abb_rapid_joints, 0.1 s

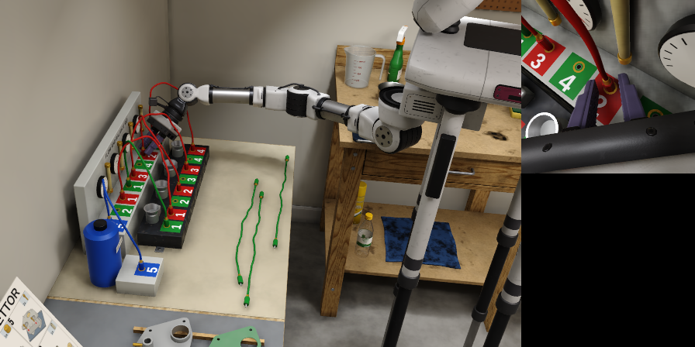R joints 33 81 -85 51 118 -54 -54, 997 62 106, 38 65 -66, 86 -51 0, 26. Torso joints 659. Base. Camera 166 1473 1087, 25 -80 -55, -94 -33 5
MoveAbsJ [32.6,81.5,-84.8,51.2,117.7,-54.5,-54.2], vmax, fine, tool0;
g_MoveTo 25.8;
Set_torso [659.3];
Set_base [0.0,0.0,0.0];

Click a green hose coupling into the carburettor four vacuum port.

MoveAbsJ [33.3,81.7,-84.6,51.9,117.6,-54.8,-54.0], vmax, fine, tool0;
Set_base [-0.1,0.0,0.0];
